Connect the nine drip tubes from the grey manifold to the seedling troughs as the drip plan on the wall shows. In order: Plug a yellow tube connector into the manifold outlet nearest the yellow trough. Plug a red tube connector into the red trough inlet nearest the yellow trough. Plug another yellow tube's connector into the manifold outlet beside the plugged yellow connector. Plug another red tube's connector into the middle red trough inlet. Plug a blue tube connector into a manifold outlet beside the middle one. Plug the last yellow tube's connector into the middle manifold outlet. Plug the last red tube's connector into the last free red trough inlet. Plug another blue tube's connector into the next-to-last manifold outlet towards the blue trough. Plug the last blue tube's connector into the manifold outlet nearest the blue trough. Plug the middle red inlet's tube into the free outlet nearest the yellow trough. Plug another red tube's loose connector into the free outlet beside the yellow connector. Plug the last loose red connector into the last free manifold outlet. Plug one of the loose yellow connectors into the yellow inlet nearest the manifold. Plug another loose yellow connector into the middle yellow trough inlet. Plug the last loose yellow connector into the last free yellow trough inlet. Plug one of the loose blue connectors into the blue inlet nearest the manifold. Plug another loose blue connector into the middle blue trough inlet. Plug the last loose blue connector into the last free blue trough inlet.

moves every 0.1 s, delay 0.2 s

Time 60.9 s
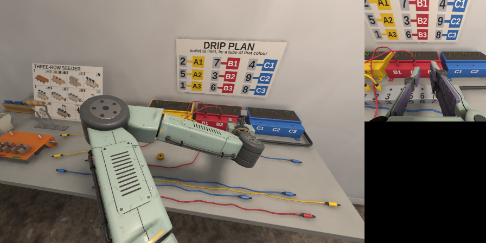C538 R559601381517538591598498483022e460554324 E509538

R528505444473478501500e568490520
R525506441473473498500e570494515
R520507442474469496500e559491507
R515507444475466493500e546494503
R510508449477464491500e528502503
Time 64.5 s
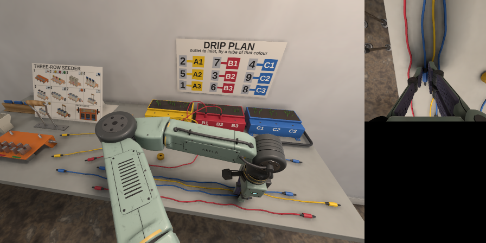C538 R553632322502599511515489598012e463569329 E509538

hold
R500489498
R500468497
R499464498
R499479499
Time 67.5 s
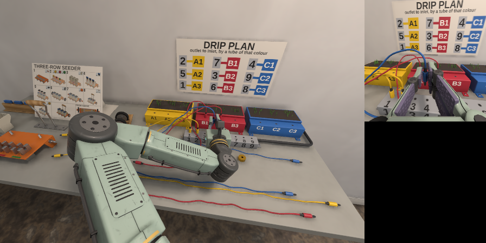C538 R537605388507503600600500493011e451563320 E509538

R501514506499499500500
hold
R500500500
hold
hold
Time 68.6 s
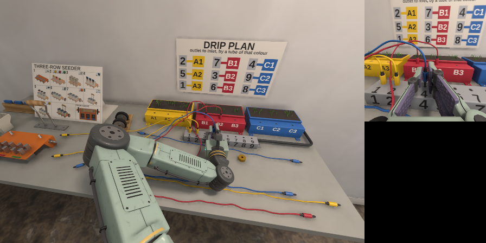C538 R538617390507500600600498493011e454575325 E509538

R500507500
hold
hold
hold
R500512501497500501500
R500519501496500501500
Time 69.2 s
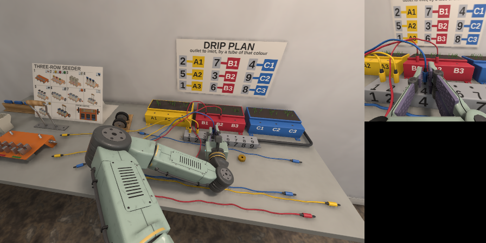C538 R538619391507500600600498493011e455577325 E509538

R500524501495500501500
R500529501493500501500
R500529501e502506503
R500526501e501501501
R499514501494500501500
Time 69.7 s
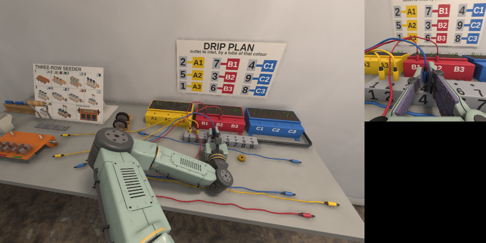C538 R539622392507499600600499493012e456579327 E509538

R499506501495500501500
R500499500497500500500
R500494500500500500500
R500493500
hold
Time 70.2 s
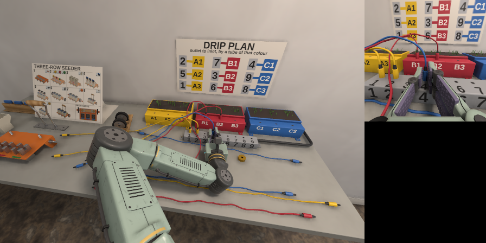C538 R538622390507501600600499493011e455578325 E509538

hold
R500493500502500500511
hold
hold
hold
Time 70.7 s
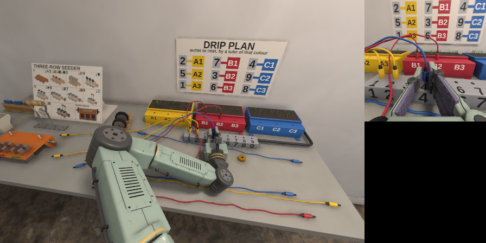C538 R538620391507500600600498493015e455577325 E509538

hold
hold
R499501495
R499501487
R499499479
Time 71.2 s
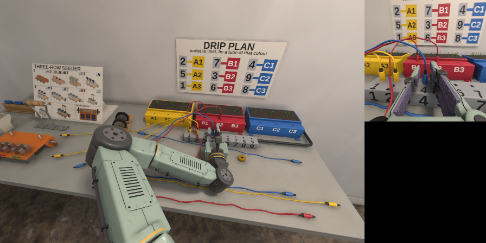C538 R538620391507500600600499493022e455577325 E509538

R498495472
R498488473
R499479483
R506468493500503500500e495477494
R515459501499508500500e493465490
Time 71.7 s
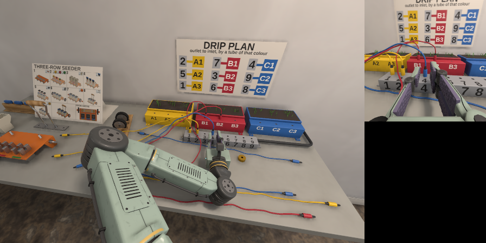C538 R537617378507501600600499493022e453576324 E509538

R530462506493512502500e499459491
R548475507483514504500e510458497
R559489502476514506500e521465504
R564497494474512507500e531483514
R565501486473504507500e549492526
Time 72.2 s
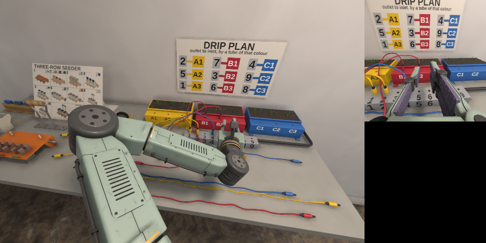C538 R553600380524517596597500476022e453558321 E509538

R562505480474493507500e571504535
R558508475474483506500
R557510469473475504500
R552509465475469502500e602498509
R549509461475465499500e596501498
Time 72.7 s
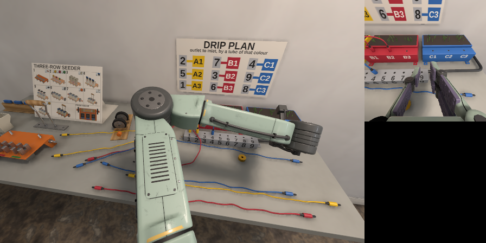C538 R586602370512563577599499486022e485554334 E509538

R545508460477464496500e581500489
R542509459478463493500e566502485
R538509458481462490500e551498483
R535509458483461487500e534501487
R532508458485461484500e520508494
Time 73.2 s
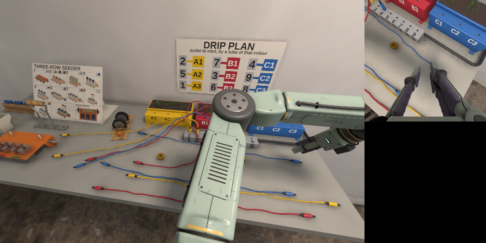C538 R611607349478590537586501550022e532555333 E509538

R529509457487461482500e507512501
R523511458490463482500
R518511459492467482500
R512513466495476485500
R507514474497487490500
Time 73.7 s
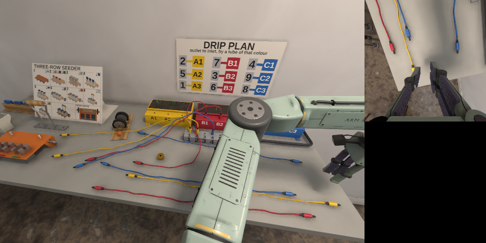C538 R626612326493600502533500595022e541559330 E509538

R503512483499494494500e493505504
R501506492
hold
hold
hold
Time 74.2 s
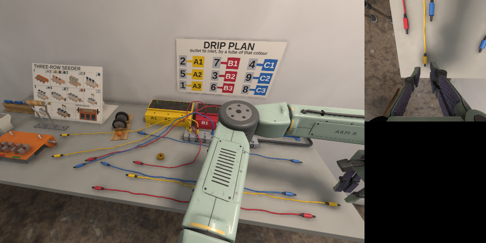C538 R629617316506600499515500599022e537563333 E509538

hold
R489514502
R480527503500501499500
R485530502e483514508
R495525500e495510503
R501520500e500508501
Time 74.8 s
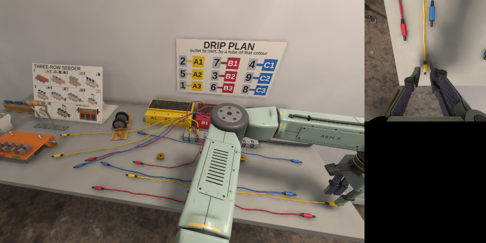C538 R624624317507600499516500599022e532566335 E509538

R501517500
R501509500
R500503500
hold
R500502500500500500478
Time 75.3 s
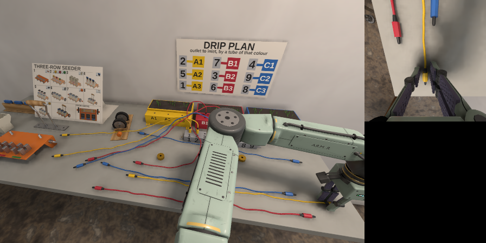C538 R624632317507600499516500599022e531571336 E509538

hold
hold
hold
hold
hold
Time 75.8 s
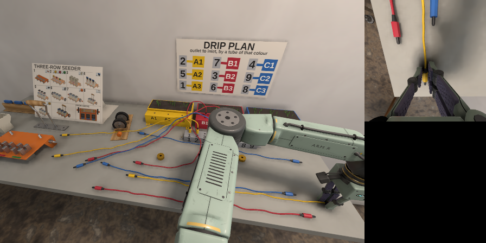C538 R624632317507600499516500599012e531571336 E509538

hold
hold
R500498500
R500479500
R499461501e498481498
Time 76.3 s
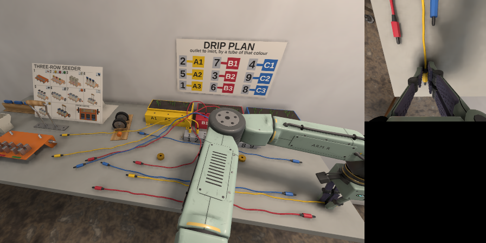C538 R624632317507600499516500599011e531571336 E509538

R499468500e501482497
hold
R500500500
hold
hold
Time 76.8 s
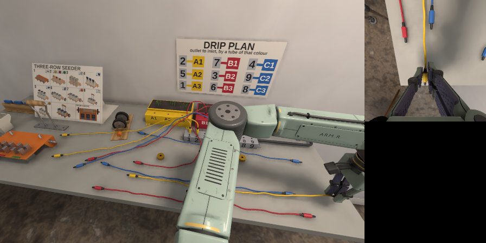C538 R624621317507600499516500599011e531565335 E509538

hold
R499489503
R497477508500501500500
R492469519500508502500
R485468531501516505500
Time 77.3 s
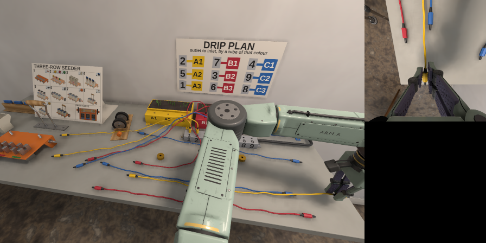C538 R623618318507600499516500599011e530564335 E509538

R478470542503526510500e496484497
R473474548507534514500e501481495
R470479550511538516500e499478494
R468483549514538516500
R466485547516537514500
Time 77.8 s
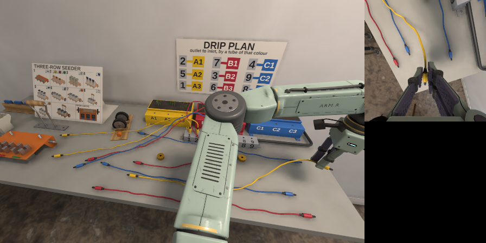C538 R615603335495600503550500587011e528557334 E509538

R465486547519537513500e468481500
R464489546521536511500e456481500
R462489546523536508500e442483499
R460491543525533505500e430500501
R456492542528531503500e419519501
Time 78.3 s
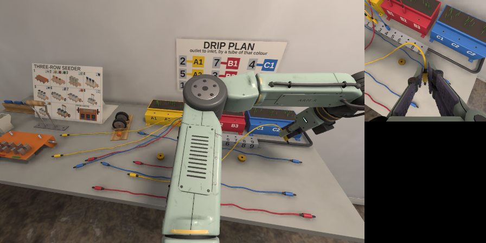C538 R594595363487588546596500528011e515547334 E509538

R453493539531522500500e420528496
R449494536533512498500
R445499528531505497500
R444506520527502496500
R449521508522501496500
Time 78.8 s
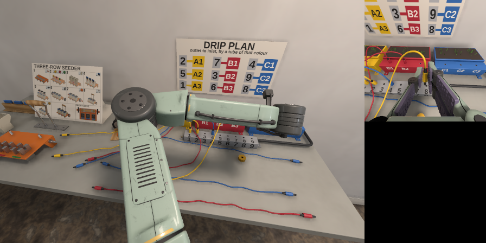C538 R569591384511549586599500487011e476553331 E509538

R457534499519500497500
R473542498516500497500
R487543501513501498500
R497536507509501499500
R501525510505500499500
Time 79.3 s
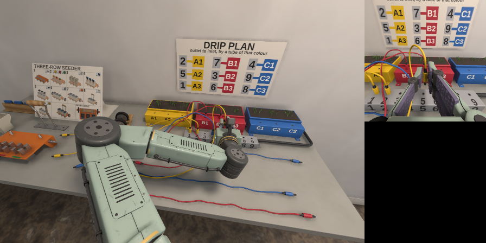C538 R547606387515515598599499485011e452568322 E509538

R501512508
hold
hold
hold
hold
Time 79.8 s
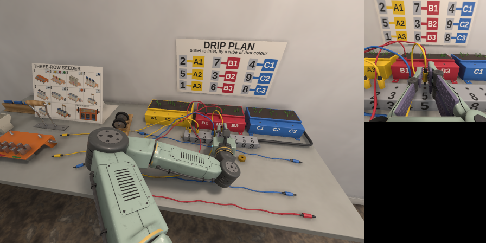C538 R547616390515508599599499485011e453578324 E509538

R500502499502500500500
R500504498504500500500
R500507499
R500508500
R500508500
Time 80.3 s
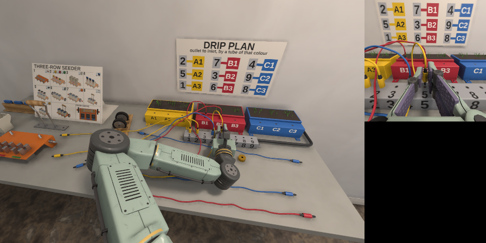C538 R547616389515505599599499485011e454579325 E509538

R499508500499500500500
R500506500
hold
R500505500498500500500
hold
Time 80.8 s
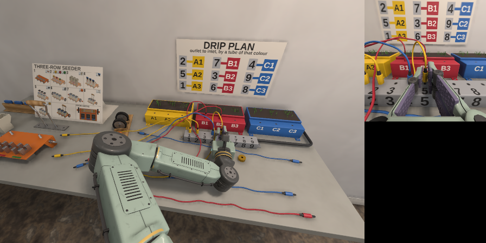C538 R547619389515504599599499485011e454582325 E509538

R500506500
R500511501498500500500
R500517501496500501500
R500523501495500501500
R500528501494500501500
R500526501
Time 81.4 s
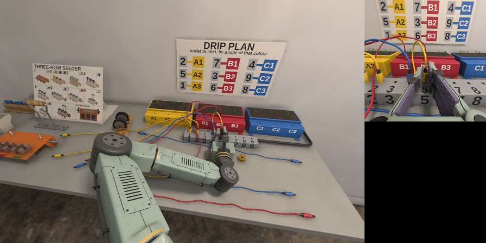C538 R547620390515504599599499485011e455583326 E509538

R500523501
R500516501493501501500
R500508501495501501500
R500502500497500501500e499493500
R500496500499500501500e500491502
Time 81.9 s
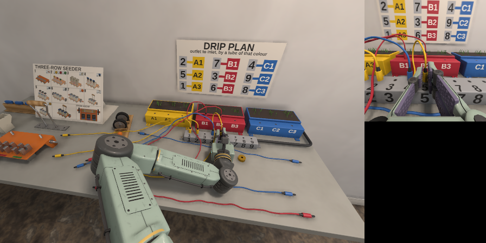C538 R547622390515503599599498485011e455584326 E509538

R500495500
hold
hold
R500495499501500500511
hold
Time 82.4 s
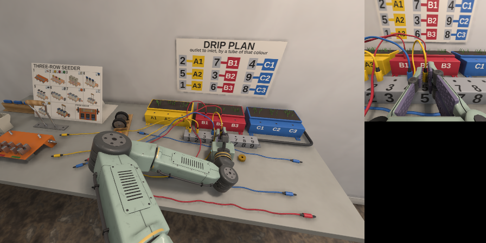C538 R547621389516506599599499484011e454581325 E509538

hold
hold
hold
R499501492
R497500483
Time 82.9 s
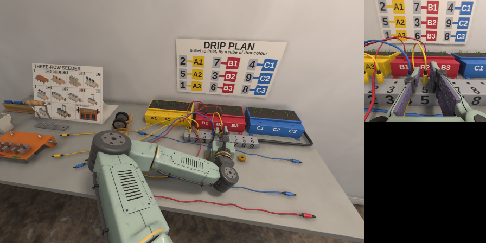C538 R547620389516505599599499484022e454581325 E509538

R496498475
R496493472
R499483479
R502472489500501500500
R508461492499503500500
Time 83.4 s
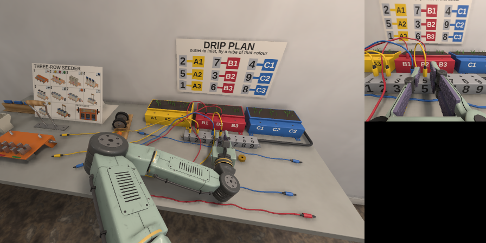C538 R545618379516505599599499484022e452581323 E509538

R516454491498506500500
R529451492496512501500
R540454494494517502500
R550461496490521505500
R555471498485521507500e512460496
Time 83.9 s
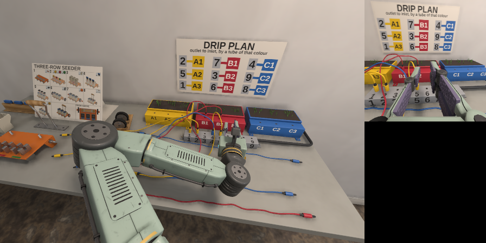C538 R552598374525508596597499475022e450568321 E509538

R560477501480510508500e538473517
R560484502477495510500e569485536
R555495501476483510500e591492540
R547501499477475508500e599489528
R541504498477469506500
